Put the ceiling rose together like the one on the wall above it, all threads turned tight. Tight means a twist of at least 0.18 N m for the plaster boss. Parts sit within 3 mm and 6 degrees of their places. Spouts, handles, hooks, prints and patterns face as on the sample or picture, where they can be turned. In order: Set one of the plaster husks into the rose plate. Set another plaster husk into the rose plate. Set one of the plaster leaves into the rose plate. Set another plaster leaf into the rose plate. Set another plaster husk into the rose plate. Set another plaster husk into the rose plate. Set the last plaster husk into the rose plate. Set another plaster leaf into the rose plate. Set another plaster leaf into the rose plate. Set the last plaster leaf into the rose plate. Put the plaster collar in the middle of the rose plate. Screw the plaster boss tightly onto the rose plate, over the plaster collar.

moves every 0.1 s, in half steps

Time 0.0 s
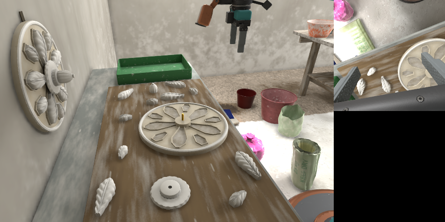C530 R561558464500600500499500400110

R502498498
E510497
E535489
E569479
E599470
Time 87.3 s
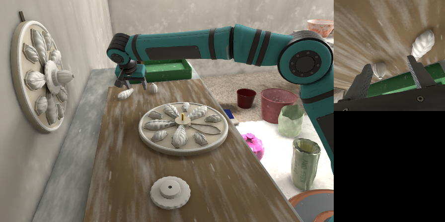C530 R462602479510585551402500519062

R407524578508550499500
R414524571508546498500
R432520557506536498500
R452516542506528498500
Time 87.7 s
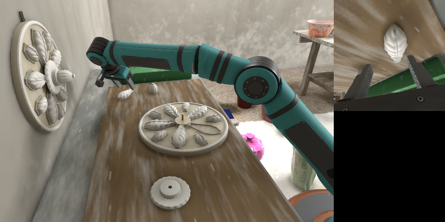C530 R448606490523584550409500542062

R474508525
hold
hold
hold
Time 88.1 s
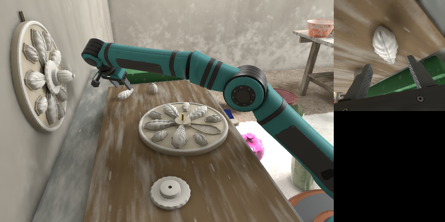C530 R446607492526583550412500547062

hold
R502508499
R502518499
R502530499
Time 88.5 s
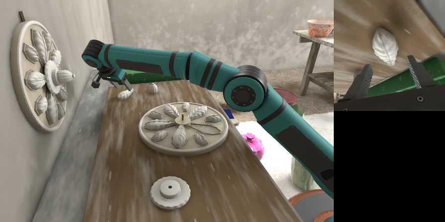C530 R446609492526583550411500547062

R502538499
R502534499
R503526496
hold
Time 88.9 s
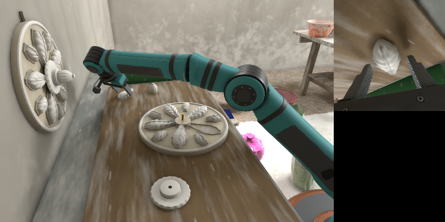C530 R446615492526583550412500547062

R503504496
hold
R502498499500500500460
R502496499500500500460
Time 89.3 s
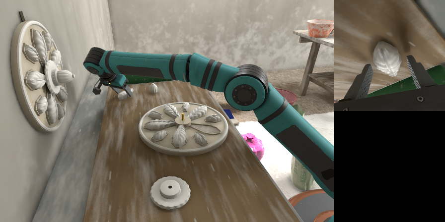C530 R446615492526583550411500547050

R502496499500500500460
R502496499500500500460
R504496498500500500490
R504496498500500500490
R504496498500500500490
hold
R501496497
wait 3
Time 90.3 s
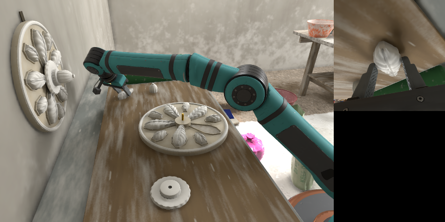C530 R446615492526583549411500547044

hold
R506480495500498500500
R514464488500494500500
R536446470501482502500
R559436449501470502500
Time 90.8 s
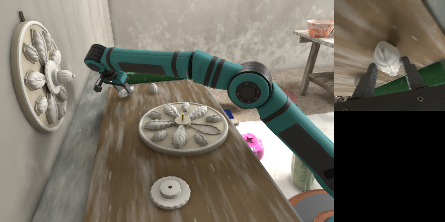C530 R448611490524583551409500542044

R581434429501458502500
R594438415500450500500
R598448408498446501500
R601456405498446501500
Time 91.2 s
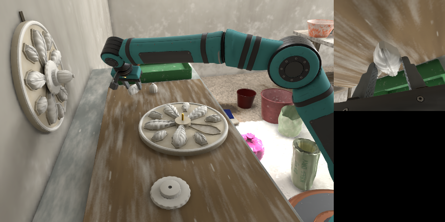C530 R462602478510583555402500518044

R602460406498446500500
R604464406500446500500
R604468405500444500500
R602470404500444500500
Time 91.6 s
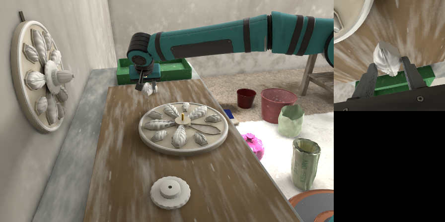C530 R477597464494583556401500488044

R602474404500444500500
R602476403500446500500
R603482403500446500500
R604484402498446499500
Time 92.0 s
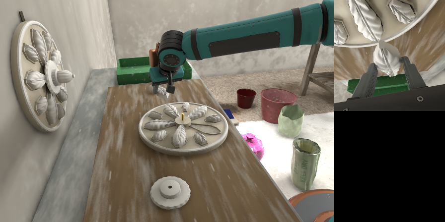C530 R493594449478583552408501460044

R603488401498446499500
R603492401498446499500
R603498400500446500500
R605506402500446500500
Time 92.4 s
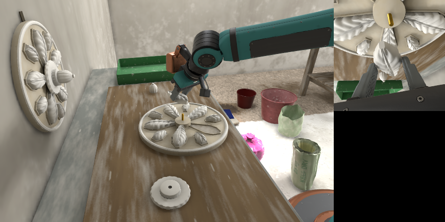C530 R508593434464583543424501436044

R605516402499444502500
R604528403499446501500
R596546409497450500500
R583562422499458498500
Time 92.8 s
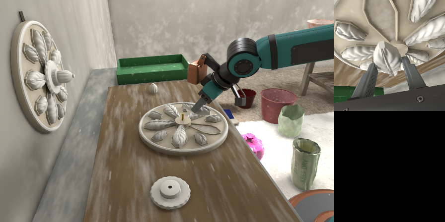C530 R522597421454582533442500418044

R558566444499470498500
R535560466500482500500
R516538484
R508520494500496500500
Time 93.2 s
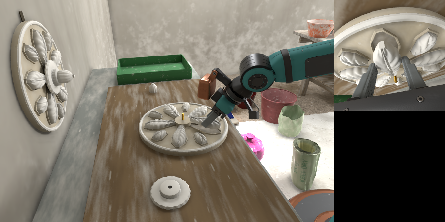C530 R529607414450583526454501411044

hold
hold
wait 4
R501498502
hold
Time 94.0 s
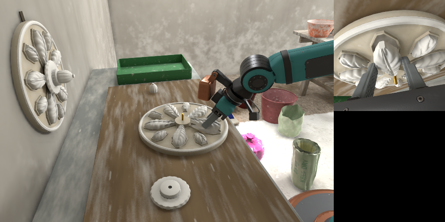C530 R530608414450583526454501411044

hold
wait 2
R503504501
R500510500
R500518500
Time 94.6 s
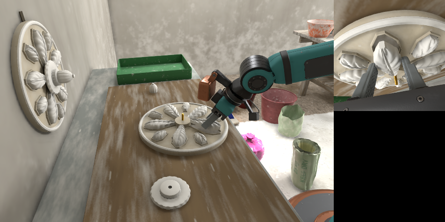C530 R529608414450583526454501411044

R500518500
R502516499
R503510501
R503506501
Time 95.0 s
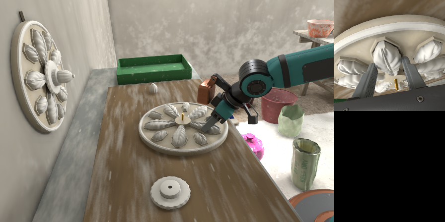C530 R529611414450583526454501411044

hold
R502500499
hold
hold
R502498499500500500512
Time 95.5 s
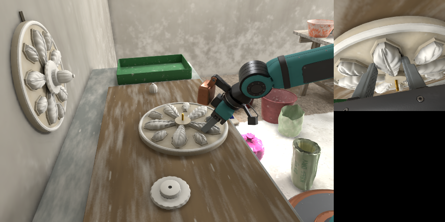C530 R529612414450583526454501411044

hold
hold
hold
R502490499
R502476499
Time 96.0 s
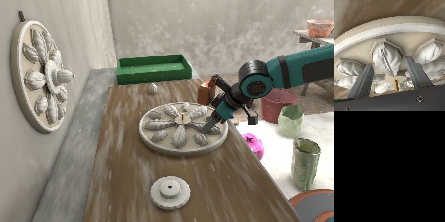C530 R529611414450583526454501411056

R497456490500498500500
R489436474500494500500
R474432446499486498510
R459442415499476498500
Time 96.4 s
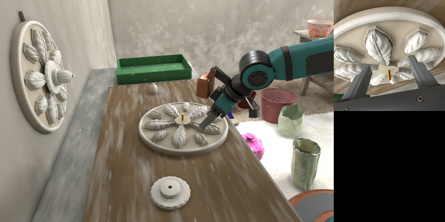C530 R527603410450583524457501409066

R445460391498468496500
R438478377497464497500
R436494371497462497500
R434504368497462497500
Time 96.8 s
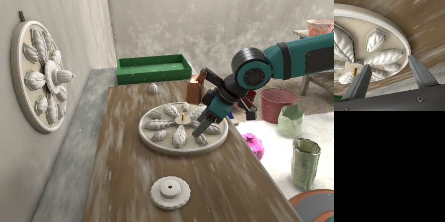C530 R518599392448584514475501403066

R435512369499462496500
R436516369499462496500
R435520370498462498500
R436524369498462498500
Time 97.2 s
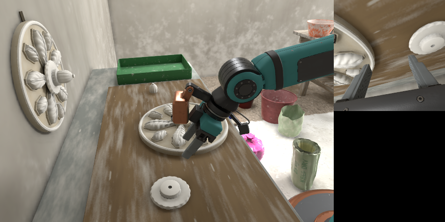C530 R509602374448585505492501400066

R439526375498464498500
R444526382498466498500
R453524401498472498500
R464518426498478498500
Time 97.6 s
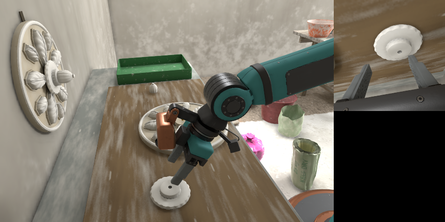C530 R499606354450586495511500401066

R477510451
R487506474500492500500
hold
R501498496
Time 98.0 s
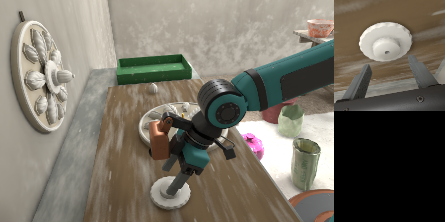C530 R496607350450586492516500401066

hold
hold
R502508500
R500518502498500500500
R500528502
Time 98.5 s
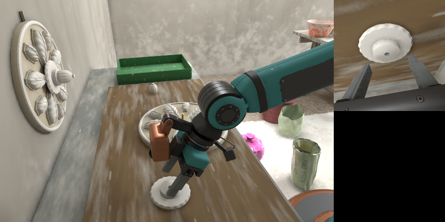C530 R496609350450586492516500401066

R500534502
R502530500
R502522500
R502512500
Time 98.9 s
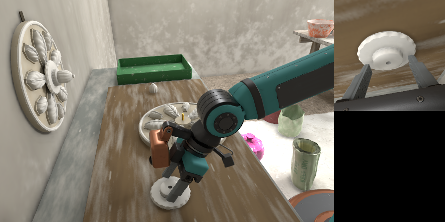C530 R496614350450586492516500401066

hold
hold
R502498500500500500460
R502498500500500500460
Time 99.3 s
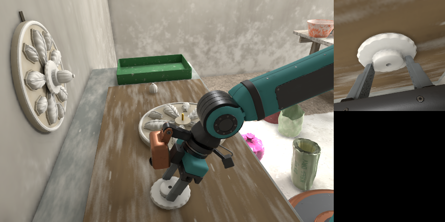C530 R496614350450586492516500401048

R502498500500500500460
R502498500500500500490
R502498500500500500490
R502498500500500500490
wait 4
R503484507
R505470517500502500500
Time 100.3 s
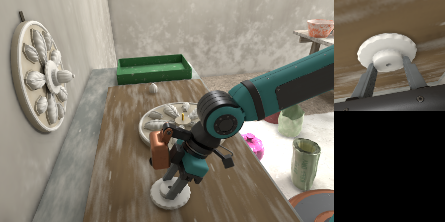C530 R496614350450586492516500401046

R509452544500506500500
R513442571500510500500
R517438600500516500500
R519440620500518500500
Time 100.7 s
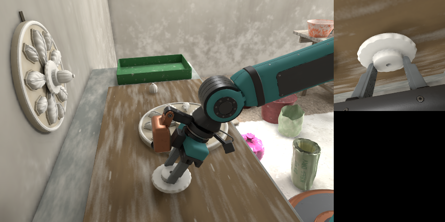C530 R498607358450587493512499401046

R522446632500520500500
R523454639502522500500
R524458642502522500500
R526464643502522500500
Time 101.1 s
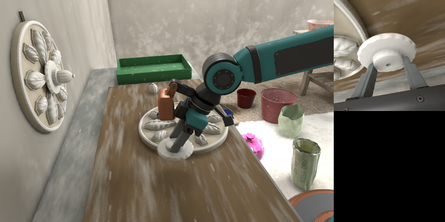C530 R501600379450587499501499400046

R526468644502522502500
R524474646502522502500
R524480647502524500500
R525486647502524500500
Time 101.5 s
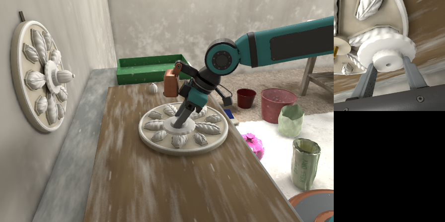C530 R504596398449586504491499400046

R524496638502522500500
R523506624502520500500
R517516592500514500500
R512522561500510500500
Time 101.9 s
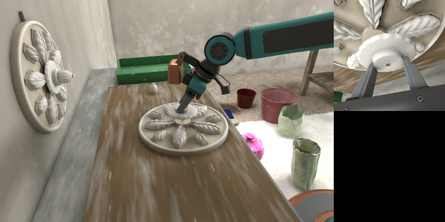C530 R508596421451586510479500402046

R507520531
hold
hold
R502498500
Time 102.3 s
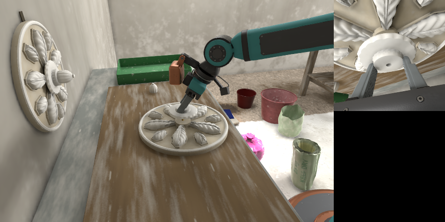C530 R508599425451586511477500403046

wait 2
R501500498
R501504498
R501510498
R502514500
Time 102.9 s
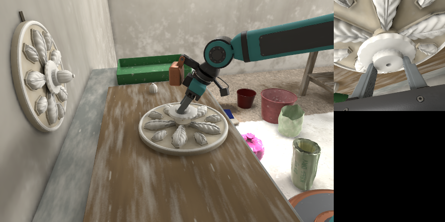C530 R508600425451586511477500403046

R502520500
R502526500
R502530500
R502530500
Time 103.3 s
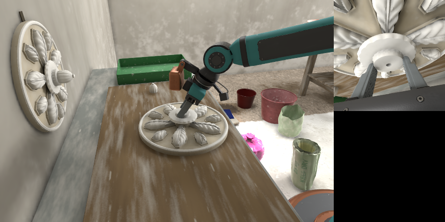C530 R508604425451586511477499403046

R502524500
R502518500
hold
hold
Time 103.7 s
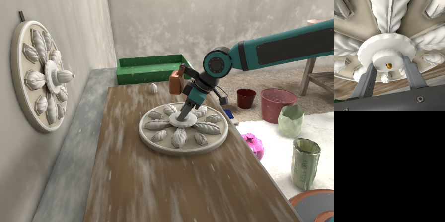C530 R508607425451586511477499403046

hold
hold
R501498498500500500516
hold
hold
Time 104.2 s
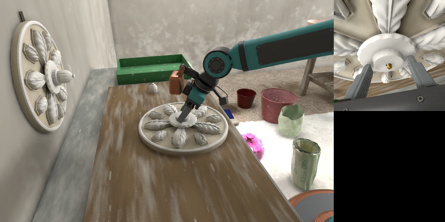C530 R508607425451586511477499403062

hold
R502488501
R501472504
R494454520501496496500
R482440545500488490500
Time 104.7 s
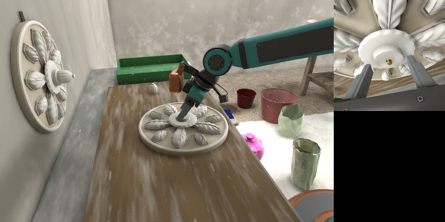C530 R508604426451587511477500403062

R469442579498478484493
R458454607497470478500
R450470625498464476500
R447482635498462474500
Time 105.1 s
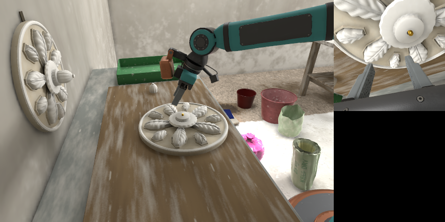C530 R502597439459591504490500400055

R447492640499462472500
R448500642501462472500
R449506642502462472500
R447510643504462472500
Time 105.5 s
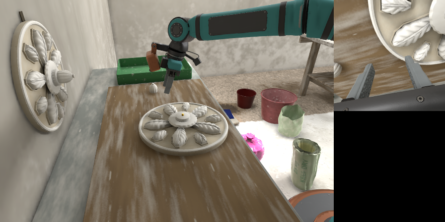C530 R495596458471596497509500400055

R448514643507462473500
R448516643509462471500
R449518638510462473500
R452518632509464475500
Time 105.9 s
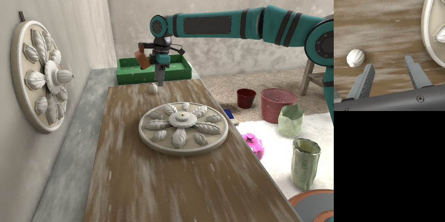C530 R485599483488599496531500405055

R459516613509470480500
R468512588508476484500
R480506557507484490500
R490502531
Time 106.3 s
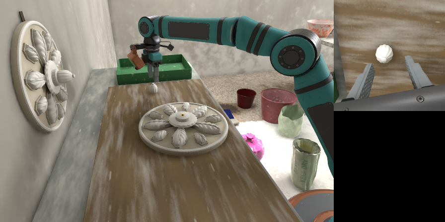C530 R479602499499600499545500411055

hold
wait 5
R502496496
hold
hold
